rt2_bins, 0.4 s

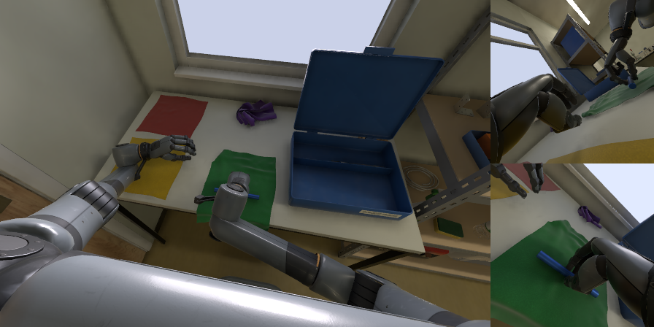R 431 99 824, 5 0 -100, 100 -1 5, 11, tips 17 33 123, 25 60 124, 6 60 125, -14 43 57. L 538 294 854, 27 -75 -60, -21 56 -80, 22, tips 17 -28 124, 25 -66 125, 6 -66 125, -14 -66 121. Base. Head 10 56. Camera 120 12 1479, 55 10 -83, 17 -99 0

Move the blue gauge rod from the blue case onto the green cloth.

0 128 128 123 128 128 128 255 128 128 128 128 128 128 128 128 128 128 128 128 128 128 128 128 128 128 195 128 128 128 128 128 128 128 128 128 128 128 128 128 128 128 128 128
